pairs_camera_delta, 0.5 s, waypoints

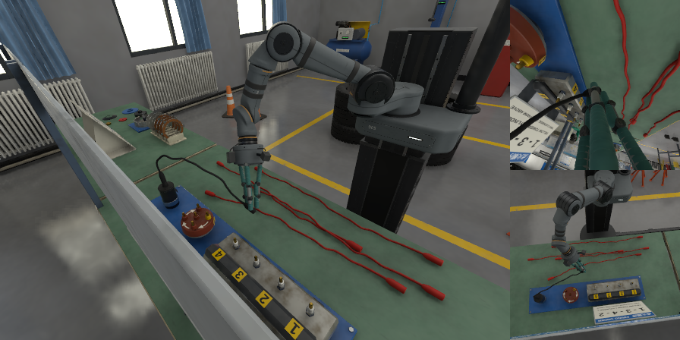R -11 117 771, 6 100 5, 17 -6 98, 20. Base. Camera 619, -7 -82 -57

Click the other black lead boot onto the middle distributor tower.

position x=-57 y=-69 z=-34 rotation rx=+1.4 ry=-16.9 rz=+12.3 grip=-20 | base forward=+0 left=+0 turn_left=+0.0
